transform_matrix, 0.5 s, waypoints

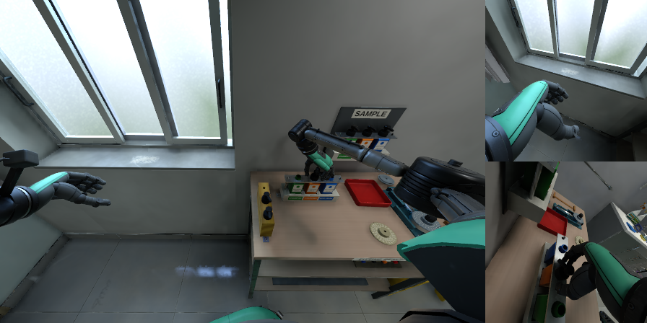R 461 -445 133, 0 -1 -100, -56 -83 0, 44, tips 15 17 124, 24 76 125, 7 76 126, -10 40 64, -22 40 57. L 467 254 253, 25 -51 -82, -91 -42 -1, 64, tips 15 -7 124, 21 -86 125, 4 -86 126, -12 -87 121, -28 -89 109. Base. Camera 102 -24 601, 72 -22 -65, -28 -96 1
right matrix: 0.828 -0.561 0.003 0.461 -0.561 -0.828 -0.007 -0.445 0.006 0.004 -1.000 0.133; gripper: 0.044; thumb: 0.015 0.017 0.124; index: 0.024 0.076 0.125; middle: 0.007 0.076 0.126; ring: -0.010 0.040 0.064; little: -0.022 0.040 0.057
left matrix: 0.341 -0.907 0.248 0.467 -0.747 -0.421 -0.515 0.254 0.571 -0.010 -0.821 0.253; gripper: 0.064; thumb: 0.015 -0.007 0.124; index: 0.021 -0.086 0.125; middle: 0.004 -0.086 0.126; ring: -0.012 -0.087 0.121; little: -0.028 -0.089 0.109
base: 0.000 0.000 0.000

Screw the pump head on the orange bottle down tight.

right matrix: 0.828 -0.560 -0.001 0.460 -0.560 -0.828 0.002 -0.445 -0.002 -0.001 -1.000 0.177; middle: 0.006 0.076 0.126; ring: -0.010 0.040 0.066; little: -0.021 0.039 0.060
left matrix: 0.340 -0.907 0.248 0.467 -0.747 -0.421 -0.515 0.254 0.571 -0.010 -0.821 0.254; ring: -0.012 -0.086 0.121; little: -0.027 -0.089 0.110
